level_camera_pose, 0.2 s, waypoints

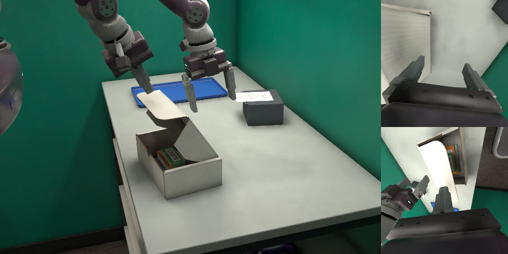R -112 342 944, 34 89 32, -87 42 -25, 0. L 41 409 1011, 17 99 0, 93 -16 32, 94. Base. Camera 585, -2 43 90, 100 4 0
R472585486534589532413542475000 L510602503517599500593484532094 B500500500

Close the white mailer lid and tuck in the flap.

R473591485537587532417547470000 L508604501513599499592488538093
